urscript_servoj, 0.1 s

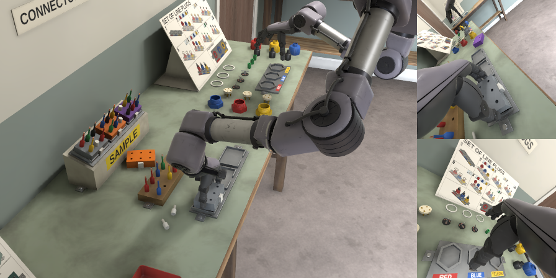R joints 0 -10 110 -11 -60 2, 514 -233 142, 23 0 -97, 97 -10 23, 96, tips 15 -12 123, 26 105 124, 5 106 125, -16 106 122, -40 102 103. L joints -15 54 90 93 -69 -87, 311 468 37, -1 -1 -100, -27 96 0, 76, tips 15 -2 124, 25 -93 125, 5 -93 125, -12 -43 56, -28 -40 51. Torso joints 547. Base. Camera -176 1173 786, 47 -68 -56, -82 -57 0
servoj([0.0006, -0.1788, 1.9208, -0.1979, -1.0401, 0.0400]) # right
rq_move(0) # right
set_thumb([0.015, -0.012, 0.123]) # right
set_index([0.026, 0.105, 0.124]) # right
set_middle([0.005, 0.106, 0.125]) # right
set_ring([-0.016, 0.106, 0.122]) # right
set_little([-0.040, 0.102, 0.103]) # right
servoj([-0.2691, 0.9471, 1.5771, 1.6229, -1.2016, -1.5138]) # left
rq_move(53) # left
set_thumb([0.015, -0.002, 0.124]) # left
set_index([0.025, -0.093, 0.125]) # left
set_middle([0.005, -0.093, 0.125]) # left
set_ring([-0.012, -0.043, 0.056]) # left
set_little([-0.028, -0.040, 0.051]) # left
set_torso([0.547])
set_base([0.000, 0.000, 0.0000])

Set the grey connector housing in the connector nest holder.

servoj([-0.0007, -0.1781, 1.9222, -0.1972, -1.0406, 0.0399]) # right
servoj([-0.2622, 0.9323, 1.5612, 1.6119, -1.2081, -1.5256]) # left
rq_move(92) # left
set_thumb([0.018, -0.036, 0.121]) # left
set_index([0.024, -0.076, 0.126]) # left
set_middle([0.005, -0.077, 0.123]) # left
set_little([-0.027, -0.039, 0.051]) # left
